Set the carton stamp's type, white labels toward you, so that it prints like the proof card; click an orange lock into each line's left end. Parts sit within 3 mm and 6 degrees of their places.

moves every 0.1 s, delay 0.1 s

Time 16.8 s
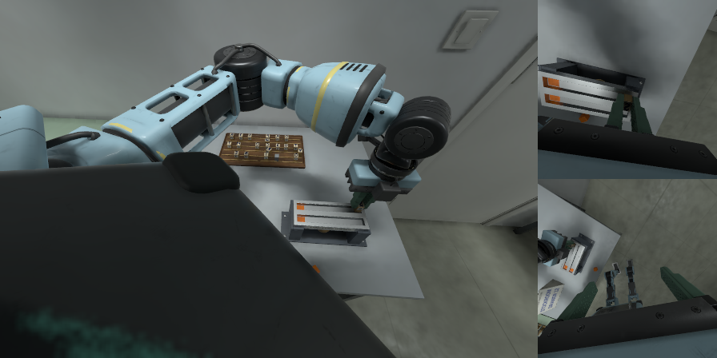C552 R578520244500600500565500424110e604501181 L554590304500600500600500494014e486534342 E550551

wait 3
L500500499
L500500498
L500501498
L500503500
L500504500
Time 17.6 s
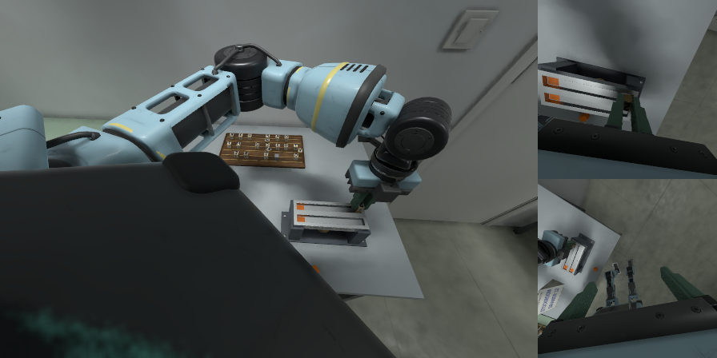C552 R578520244500600500565500424110e604501181 L554590303500600500600500494014e486534342 E550551

L500505500
L500503500
L500503500
L500504500
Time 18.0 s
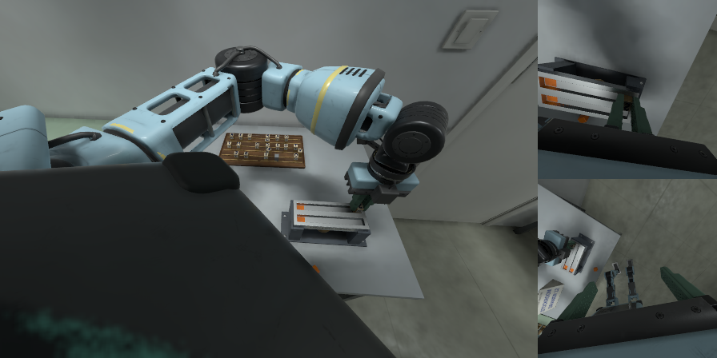C552 R578520244500600500565500424110e604501181 L554592303500600500600500494014e486535342 E550551

L500504500
hold
L500500500
hold
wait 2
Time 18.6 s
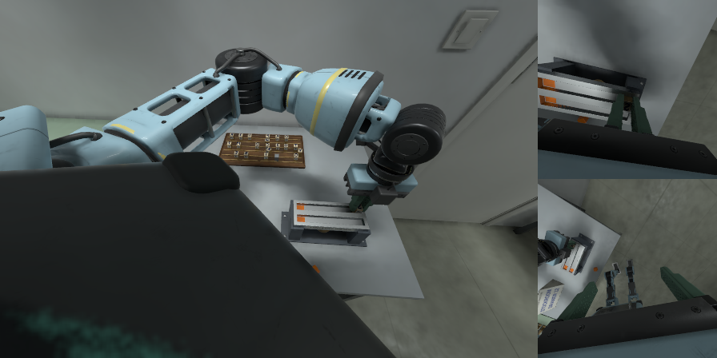C552 R578520244500600500565500424110e604501181 L554593303500600500600500494014e486535342 E550551

hold
hold
L500500500500500500510
L500500500500500500505
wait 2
L500499500
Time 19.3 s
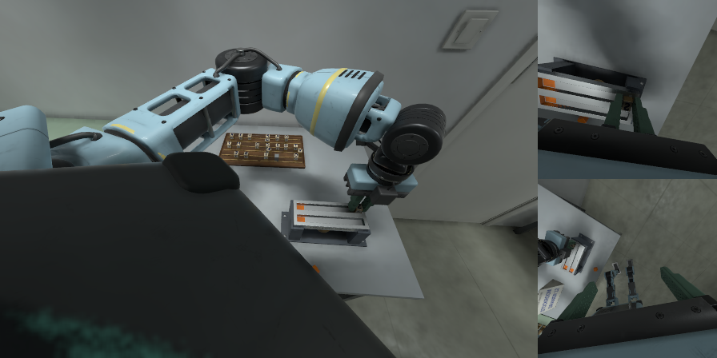C552 R578520244500600500565500424110e604501181 L554593303500600500600500494019e486535342 E550551

L500493500
L499487501
L494483507500502500500
L486482516500505500500
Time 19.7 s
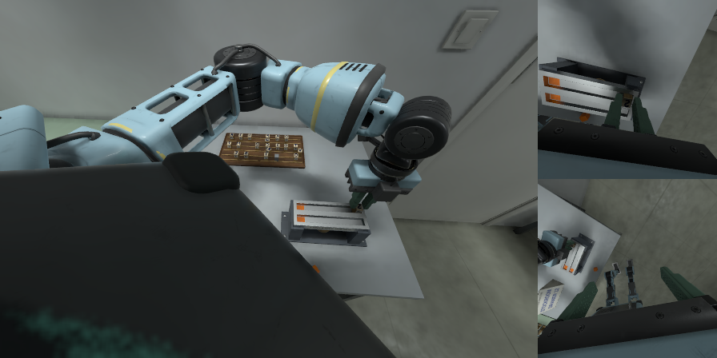C552 R578520244500600500565500424110e604501181 L553589304500600500600500494019e486534342 E550551

L475489530500513500500
L464500541500522500500
L458507548500529500500e444505517
L456509550500532500500e441502513
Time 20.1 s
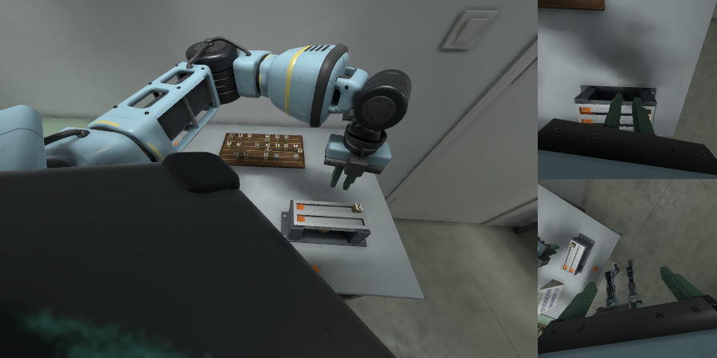C552 R578520244500600500565500424110e604501181 L541586318500600500595499470019e472533347 E550551

L455509550500533501500
L455510550500534501500
L456510551500534500500
L456510551500534500500
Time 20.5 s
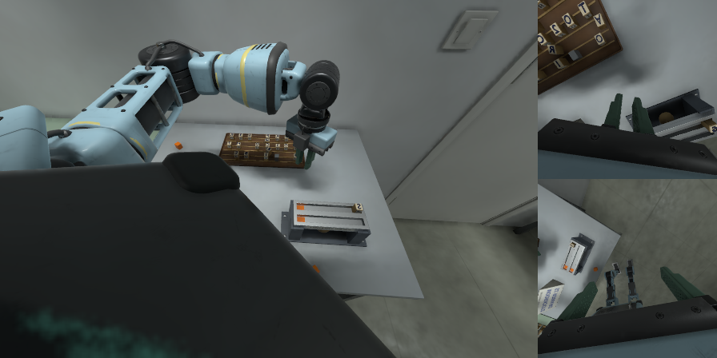C552 R578520244500600500565500424110e604501181 L522590340500600500570500428019e448536351 E550551

L456510551501534500500
L457510550501534500500e459501492
L457510550500534500500e467498492
L459510548500531500500
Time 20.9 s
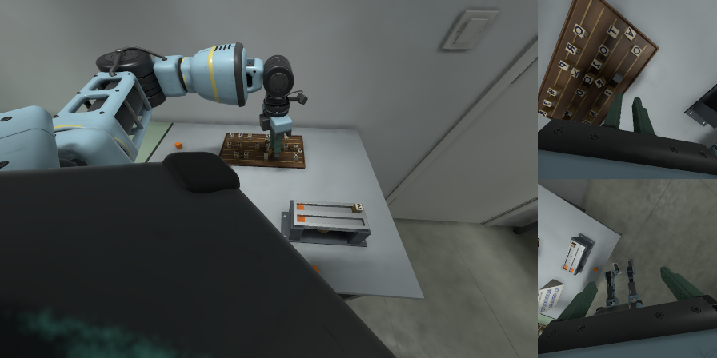C552 R578520244500600500565500424110e604501181 L502594362501600500527500404019e427538349 E550551

L465512540500524500500
L473513531501516501500
L483514520501509501500
L491513511
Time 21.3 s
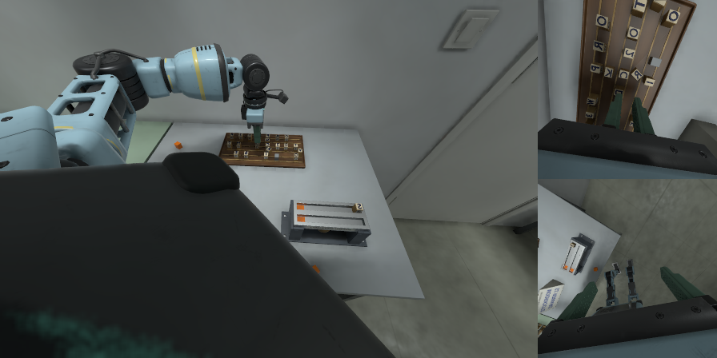C552 R578520244500600500565500424110e604501181 L488600378500600500495500400019e418539346 E550551

L496510505
L499507502
L500504500
hold
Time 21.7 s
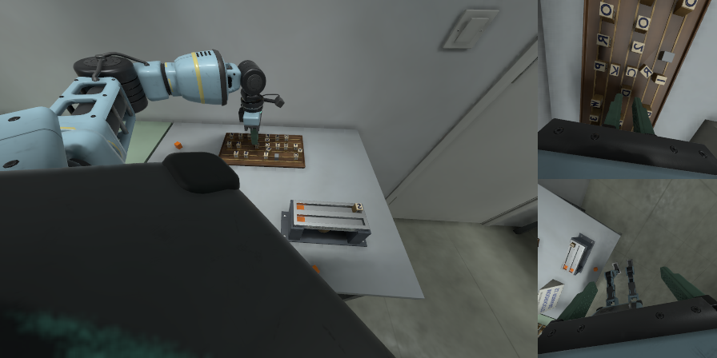C552 R578520244500600500565500424110e604501181 L486603380500600500495500400019e417539346 E550551

hold
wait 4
L500500500500500500507
hold
hold
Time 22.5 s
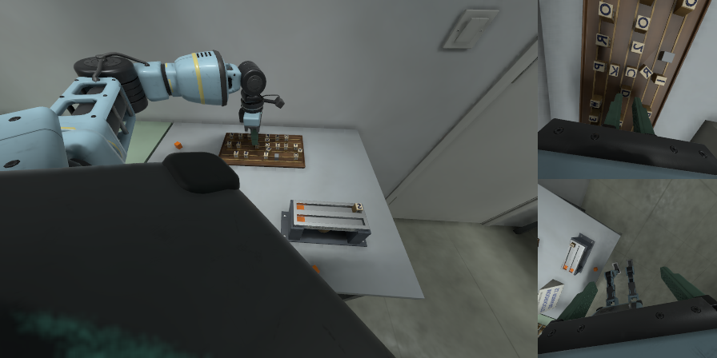C552 R578520244500600500565500424110e604501181 L486603380500600500495500400024e417539346 E550551

hold
L501504501
L502510504
L502515504
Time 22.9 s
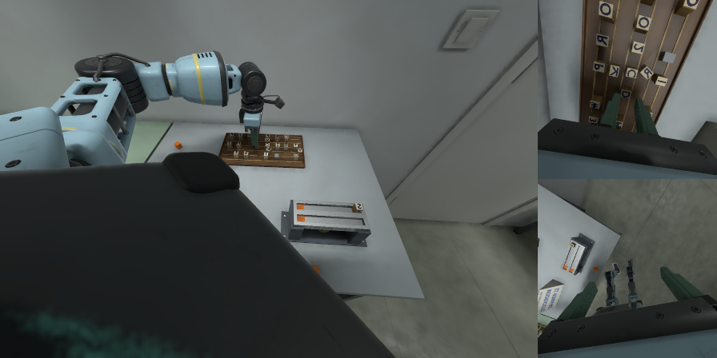C552 R578520244500600500565500424110e604501181 L487605380500600500495500400026e418539346 E550551

L501517502
L500513501500500499500
L500507500
hold
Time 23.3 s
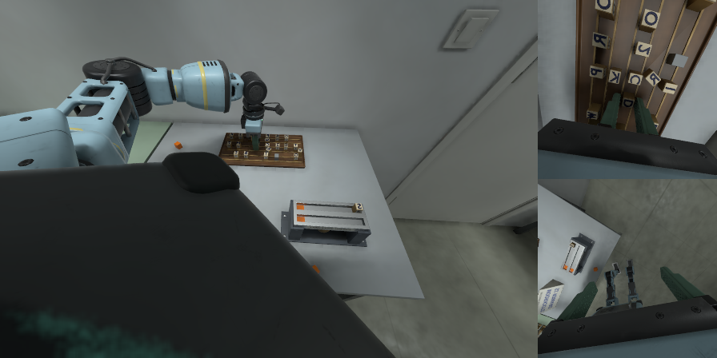C552 R578520244500600500565500424110e604501181 L487611381500600500495500400026e419541346 E550551

hold
hold
L500499500500500500474
hold
hold
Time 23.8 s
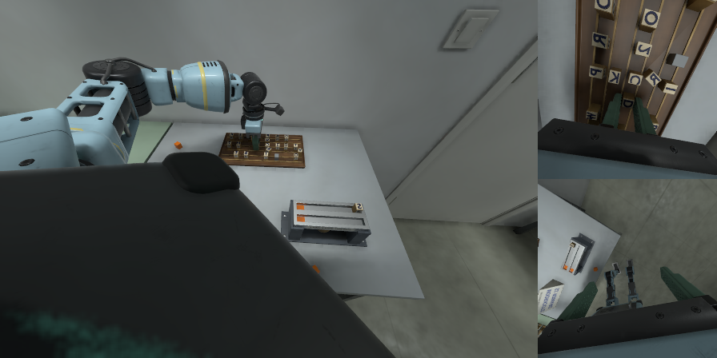C552 R578520244500600500565500424110e604501181 L487611381500600500495500400017e419541346 E550551

hold
L500497500
L500490500
L501481499
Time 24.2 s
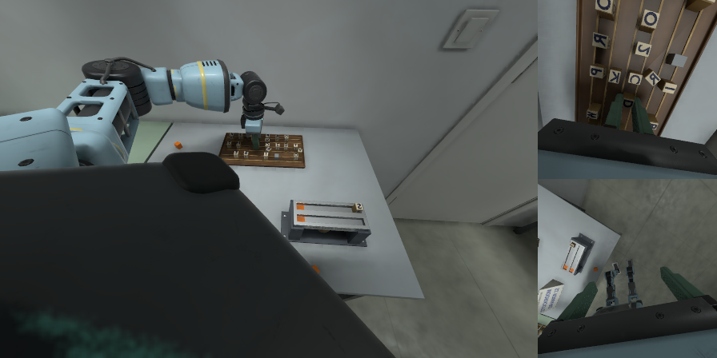C552 R578520244500600500565500424110e604501181 L487610381500600500495500400017e419541346 E550551

L502474497
L510472487
L521474472e508492503
L531479458e514492505
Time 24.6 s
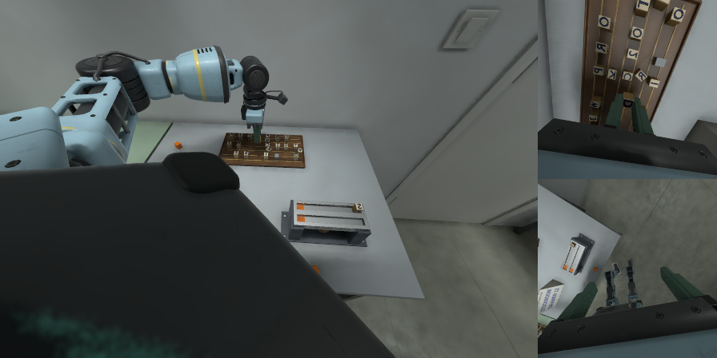C552 R578520244500600500565500424110e604501181 L490599377501600500495500400017e418539346 E550551

L537483450
L539487446
L540488446
L540488446e541494507
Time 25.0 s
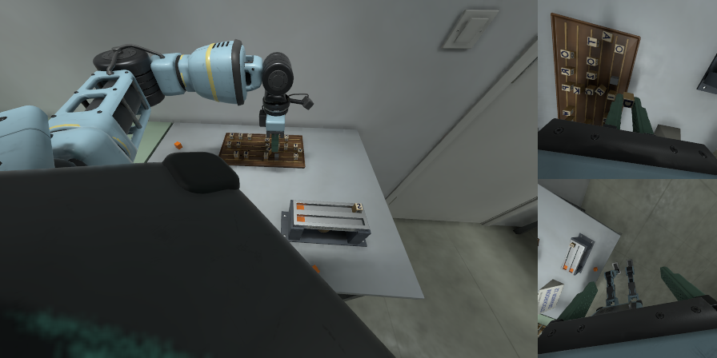C552 R578520244500600500565500424110e604501181 L506592355500600500495500400017e427537349 E550551

L540488446e544493506
L540488446e550491503
L539489446
L541486447500500500500
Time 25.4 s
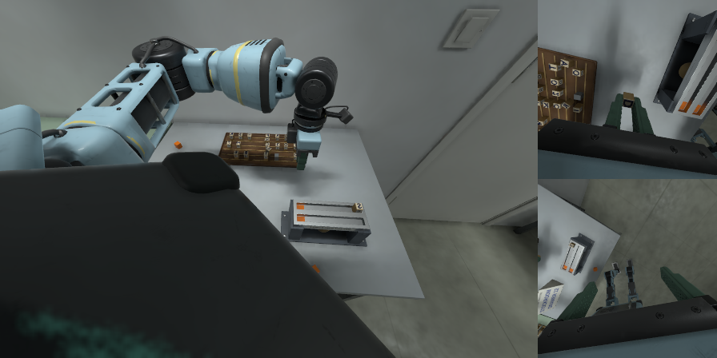C552 R578520244500600500565500424110e604501181 L524586332500600500495500400017e446535351 E550551

L539491447
L541490447e558491487
L540492448e557491482
L535497453e551496480
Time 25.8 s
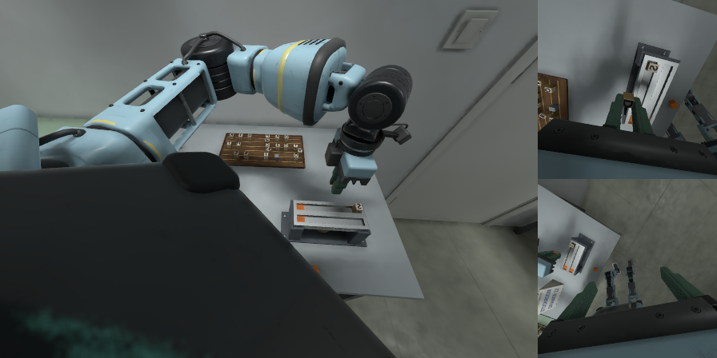C552 R578520244500600500565500424110e604501181 L541582309500600500495500400017e471531348 E550551

L527506463e538503483
L517513477e524506488
L507516490e510507495
L502514498500501499500
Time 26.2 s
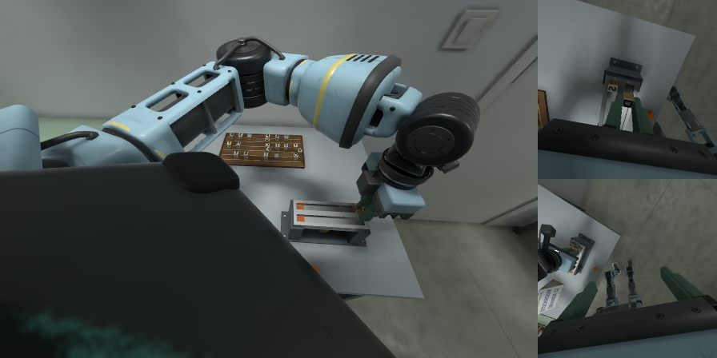C552 R578520244500600500565500424110e604501181 L552585295500600500495500400017e488531340 E550551

L500511500
L500506501
hold
hold
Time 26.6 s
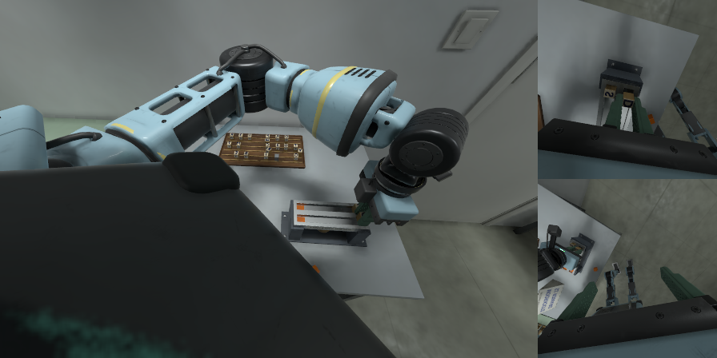C552 R578520244500600500565500424110e604501181 L552589295500600500494500400017e489534340 E550551

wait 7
L500502499
L500504499
L500506500
L501506500
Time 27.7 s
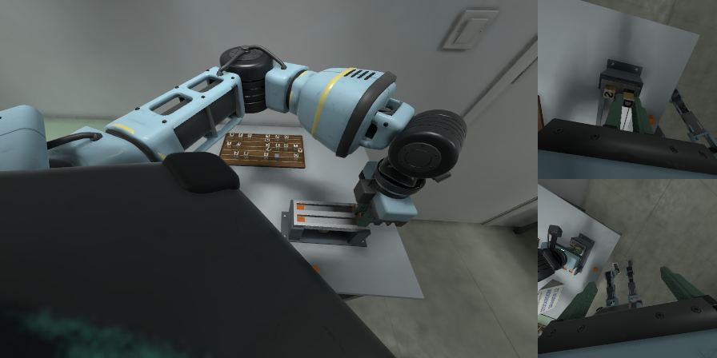C552 R578520244500600500565500424110e604501181 L552590294500600500494500400017e489534340 E550551

L502505500
L502505500
L502504500
hold
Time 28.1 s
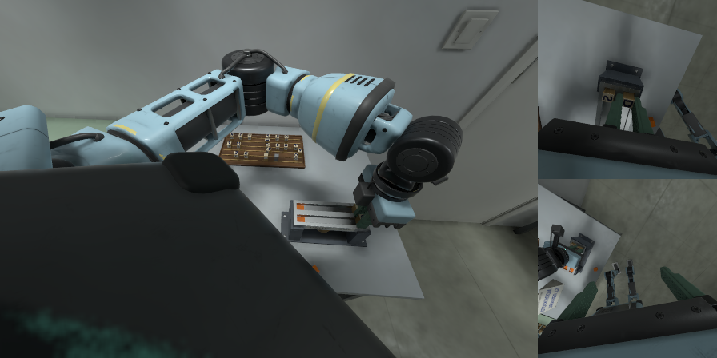C552 R578520244500600500565500424110e604501181 L552592294500600500494500400017e489536340 E550551

hold
hold
L500500500500500500510
L500500500500500500505
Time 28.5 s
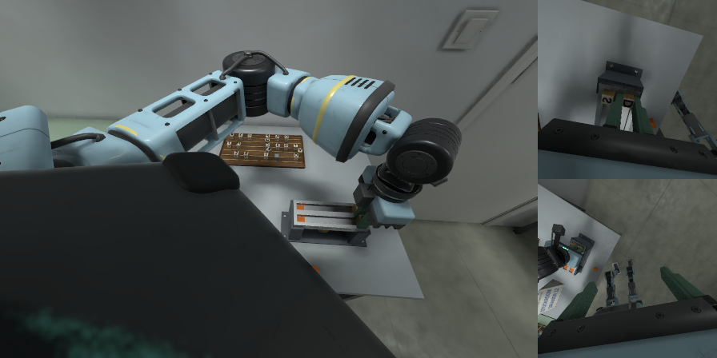C552 R578520244500600500565500424110e604501181 L553593294500600500494500400019e490536340 E550551

hold
hold
L500496500
L500489500
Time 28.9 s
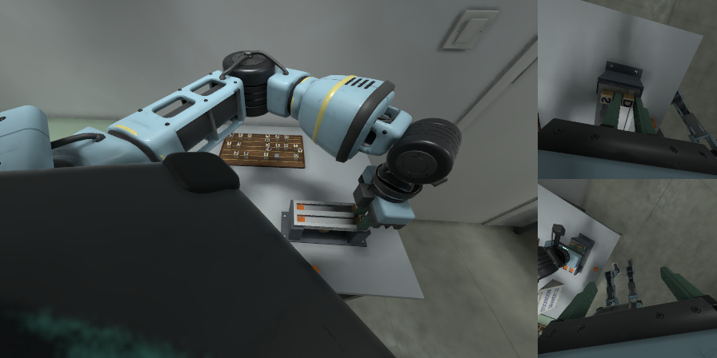C552 R578520244500600500565500424110e604501181 L553593294500600500494500400022e490536340 E550551

L498483505
L496479513
L491484527
L485496545e468496515
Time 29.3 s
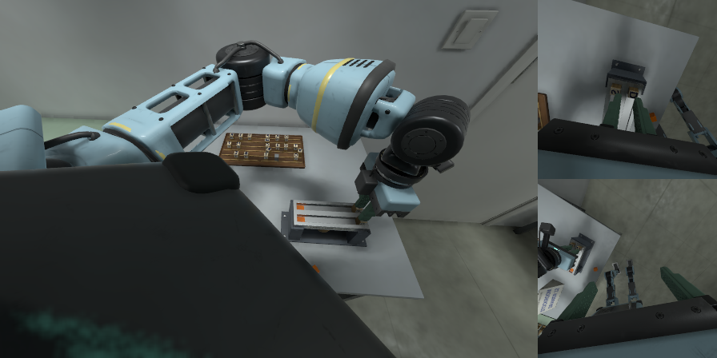C552 R578520244500600500565500424110e604501181 L551585298501600500494500400022e488533341 E550551

L480506558
L478510563500501500500
L478513565
L479512565500501500500
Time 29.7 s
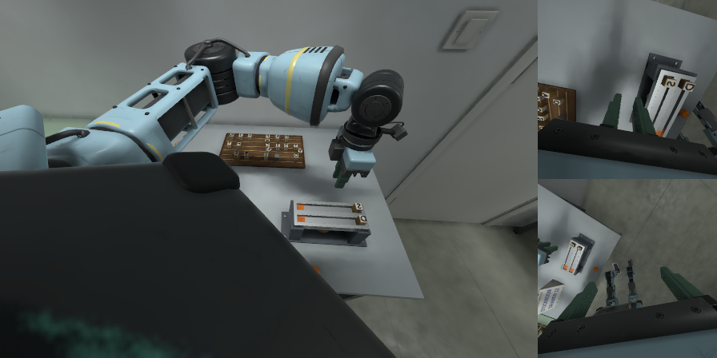C552 R578520244500600500565500424110e604501181 L543588323500600500493500400022e471534348 E550551

L478513566500501500500e468504506
L478513566501501500500
L479513565501501500500
L478514565
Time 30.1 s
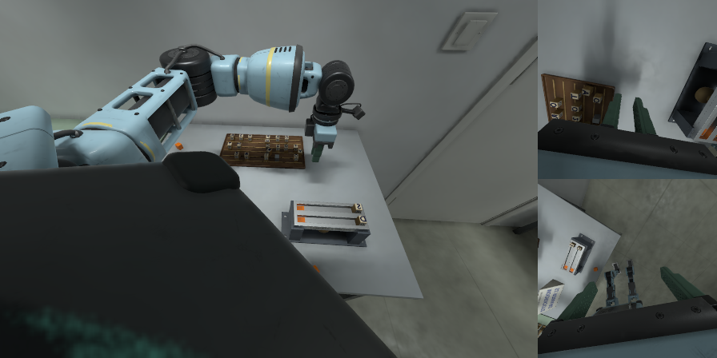C552 R578521244500600500565500424110e604501181 L533594352500600500492500400022e457537351 E550551

L481513558500501500500
L484514548
L489515534501501500500e500503501
L494514520
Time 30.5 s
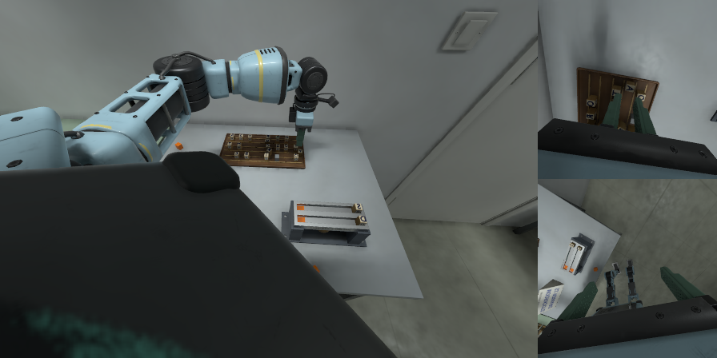C552 R578521244500600500565500424110e604501181 L525600375500600499491499400022e452540351 E550551

L498511510
L500508504
L500506501
L500503500
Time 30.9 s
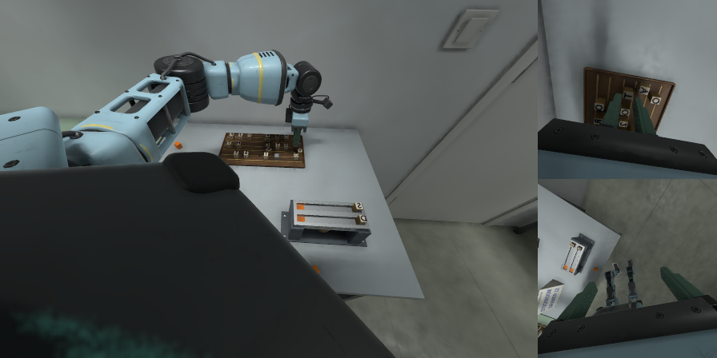C552 R578520244500600500565500424110e604501181 L524604379500600500490500401022e452541351 E550551

hold
hold
hold
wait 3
L500506500500500500504
